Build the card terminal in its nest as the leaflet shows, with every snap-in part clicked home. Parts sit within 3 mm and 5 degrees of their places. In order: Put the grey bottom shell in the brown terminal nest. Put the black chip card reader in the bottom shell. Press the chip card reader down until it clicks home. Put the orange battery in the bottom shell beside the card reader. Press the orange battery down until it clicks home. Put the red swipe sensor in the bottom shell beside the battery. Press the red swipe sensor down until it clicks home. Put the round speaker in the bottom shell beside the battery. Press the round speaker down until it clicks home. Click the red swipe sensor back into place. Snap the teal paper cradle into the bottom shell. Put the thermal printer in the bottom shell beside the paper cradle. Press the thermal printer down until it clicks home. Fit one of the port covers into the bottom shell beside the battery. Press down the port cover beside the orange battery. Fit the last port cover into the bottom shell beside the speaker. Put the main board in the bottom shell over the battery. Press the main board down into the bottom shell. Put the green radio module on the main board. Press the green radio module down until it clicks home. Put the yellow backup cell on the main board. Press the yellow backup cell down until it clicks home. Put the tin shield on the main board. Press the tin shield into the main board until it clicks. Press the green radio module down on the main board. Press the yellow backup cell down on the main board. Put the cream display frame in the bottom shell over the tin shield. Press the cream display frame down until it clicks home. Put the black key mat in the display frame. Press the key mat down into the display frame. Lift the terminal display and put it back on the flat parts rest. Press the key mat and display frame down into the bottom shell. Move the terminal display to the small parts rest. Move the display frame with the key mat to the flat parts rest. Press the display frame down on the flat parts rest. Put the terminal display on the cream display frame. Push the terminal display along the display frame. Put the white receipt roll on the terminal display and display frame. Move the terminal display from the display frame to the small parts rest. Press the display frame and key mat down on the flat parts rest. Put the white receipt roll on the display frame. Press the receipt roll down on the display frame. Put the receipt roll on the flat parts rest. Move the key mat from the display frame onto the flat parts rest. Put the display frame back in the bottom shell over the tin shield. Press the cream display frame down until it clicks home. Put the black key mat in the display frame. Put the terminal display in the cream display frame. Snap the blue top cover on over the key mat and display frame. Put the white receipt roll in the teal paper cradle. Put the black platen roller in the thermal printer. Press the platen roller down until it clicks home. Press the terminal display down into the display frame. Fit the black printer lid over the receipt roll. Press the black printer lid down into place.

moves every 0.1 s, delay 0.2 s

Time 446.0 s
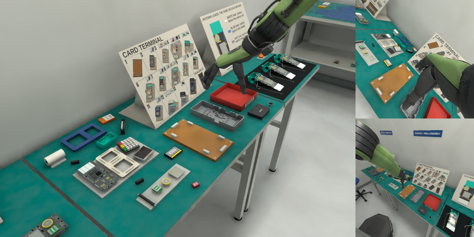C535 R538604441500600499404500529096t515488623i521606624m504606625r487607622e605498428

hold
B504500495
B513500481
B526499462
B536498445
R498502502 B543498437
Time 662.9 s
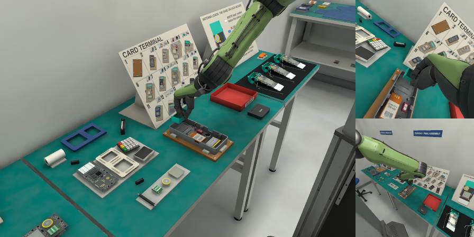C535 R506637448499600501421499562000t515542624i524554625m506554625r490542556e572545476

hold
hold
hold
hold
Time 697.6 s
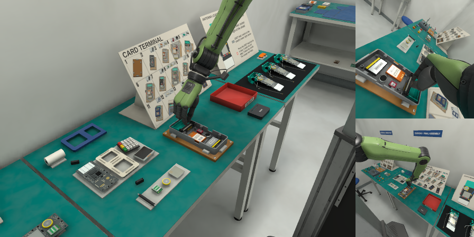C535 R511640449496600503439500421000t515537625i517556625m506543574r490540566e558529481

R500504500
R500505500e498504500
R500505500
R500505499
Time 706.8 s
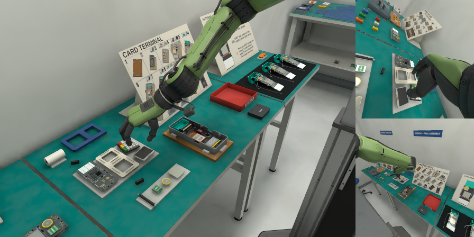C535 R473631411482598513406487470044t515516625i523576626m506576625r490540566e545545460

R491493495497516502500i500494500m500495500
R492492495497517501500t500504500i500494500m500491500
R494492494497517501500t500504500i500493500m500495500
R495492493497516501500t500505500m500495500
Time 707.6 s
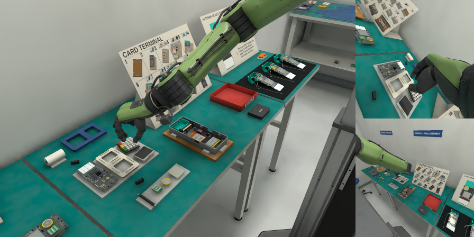C535 R466626405485598512403483518017t516530625i523562626m506563625r490540566e544556450

R502491490496516500500t500509498i500496499m500496499r500500498
R503491489497516499500t501513495i499494498m500494497r500500497
R503491489497516499500t499495501i501504501m500502501r500500501
R504491487496517499500i501506502
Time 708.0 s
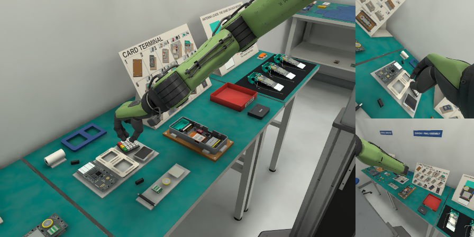C535 R466622401488599509410485541003t516539622i523557624m506558624r490540564e543560444

R505490486496517498500t499490504
R506489485496516498500m500502501
R507488485497516498500
R508487485497516498500
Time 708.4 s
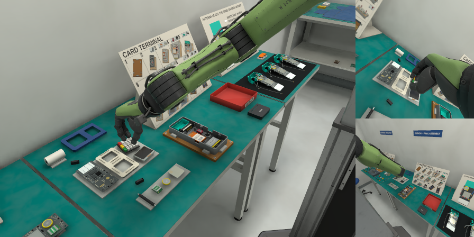C535 R468618395492600506422490562013t515533624i524561626m506561625r490540566e542564435

R508488486497513498500
R506491489498509498500
R503495494499505498500
R501499498500502499500
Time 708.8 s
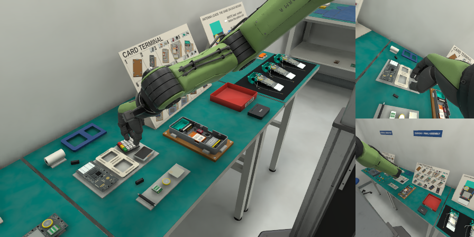C535 R471613389496600503436495577014t515532625i524561626m506561625r490540566e540567427

hold
hold
hold
R500503500e500504501
R500510500e500510501
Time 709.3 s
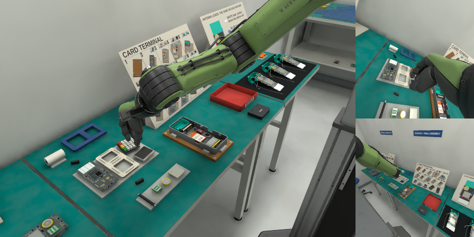C535 R471613388497600502439496579014t515532625i524561626m506561625r490540566e539567425

R500518500e500518501
R500524500e501522500
R500529500e502524500
R500527499e501524500
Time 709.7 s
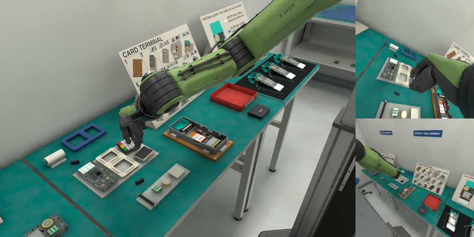C535 R471617388497600502439496579014t515532625i524561626m506561625r490540566e539571425

R501525499e501524500
R501523499e500523500
R500523500e500523500
R500524500e500523500
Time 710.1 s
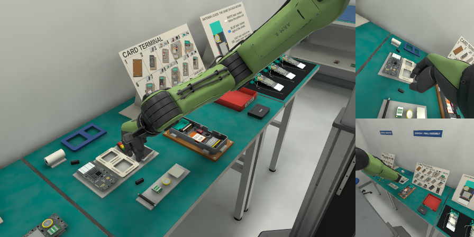C535 R471628388497600502439497579014t515532625i524561626m506561625r490540566e539581425

R500523499e500523500
R500523499e500523500
R500519499e499522500
R500513500e499517501
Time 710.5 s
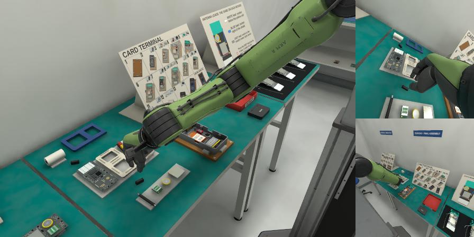C535 R471638388497600502439497579014t515532625i524561626m506561625r490540566e539591425

hold
R500501500
hold
hold
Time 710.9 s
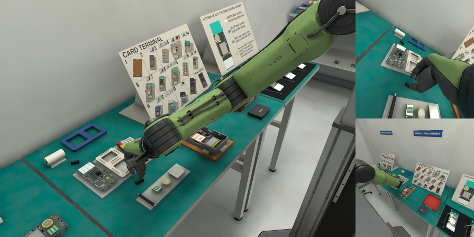C535 R471644388497600502439496579014t515532625i524561626m506561625r490540566e539598425

hold
R501501500
R502501501
hold
hold
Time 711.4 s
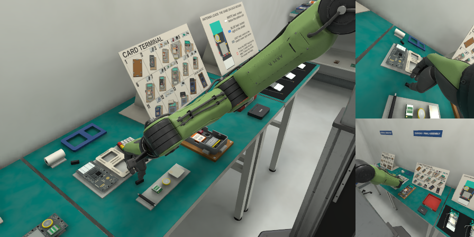C535 R471644388497600502439496579014t515532625i524561626m506561625r490540566e539598425

hold
R500503500e500503500
R500508500e500509500
R500514500e500515500
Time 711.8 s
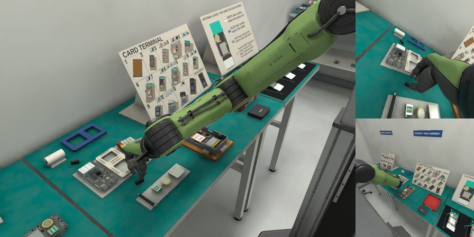C535 R472644389497600502439496579014t515532625i524561626m506561625r490540566e539598425

R500516499e500517500
R500511499
hold
hold
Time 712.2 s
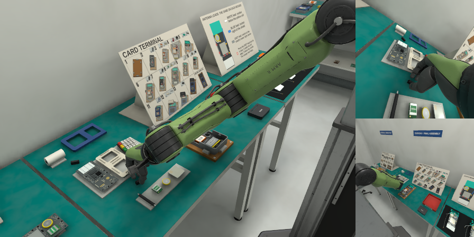C535 R472650389497600502439496579014t515532625i524561626m506561625r490540566e539603425

hold
hold
hold
R500501500
Re500503500
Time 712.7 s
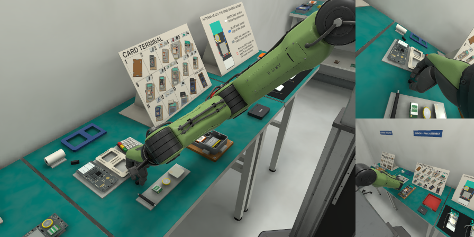C535 R472650388497600502439496579014t515532625i524561626m506561625r490540566e539604425

R501502500
R500503500
R500503500e500504500
R500503500
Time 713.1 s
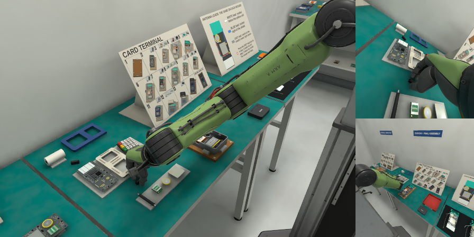C535 R472651389497600502439496579014t515532625i524561626m506561625r490540566e539605425

hold
R500500500
Rt501499500
hold
hold
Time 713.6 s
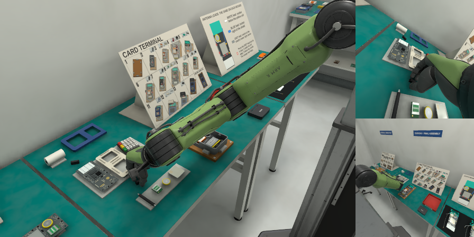C535 R472651388497600502439496579013t514533625i524561626m506561625r490540566e539606425

hold
Rt500505500i500494500m500495500
hold
Rt500506500i500494500m500495500
Rt500506500i500494500m500495500
Rt500502499i500498499m500499499
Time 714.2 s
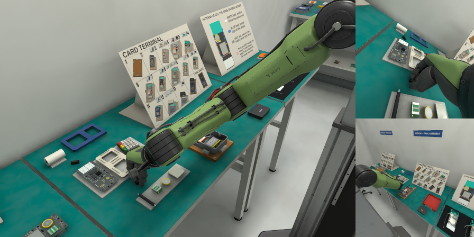C535 R472651388497600502439496579006t515535625i524557626m506558625r490540566e539606425

Rt501507497i499496498m500498498r500500499
Rt501511495i498495497m500496497r500500497
hold
Rt501510497m499495498r500500497
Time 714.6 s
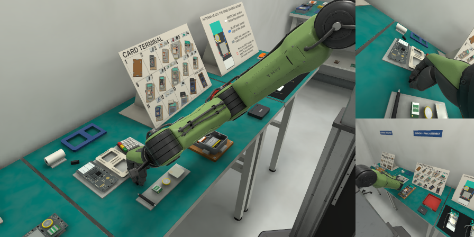C535 R472651388497600502439496579004t515536625i524555626m506556625r490540566e539606425

Rr500500497
hold
Rr500500497
hold
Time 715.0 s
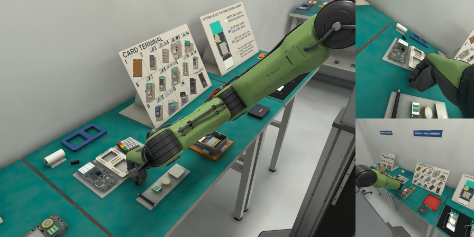C535 R472651388497600502439496579003t515537624i524555625m506556625r490540561e539606425

Rr500501497
hold
hold
R500497500i499494498r500501499e500496500
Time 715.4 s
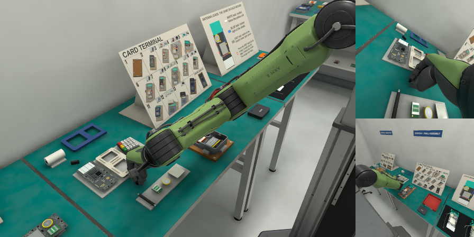C535 R472651388497600502439496579003t515537624i524555625m506556625r490541558e539606425

R500491500e500490500
R500484500e500483500
R500481500e500480500
R500484500e500483500
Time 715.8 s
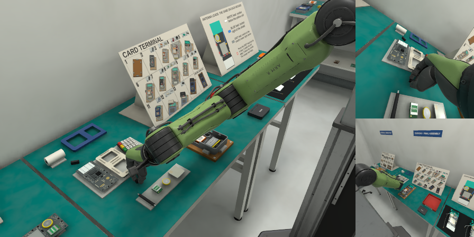C535 R472649388497600502439496579003t515537624i524555625m506556625r490542556e539604425

hold
hold
hold
hold
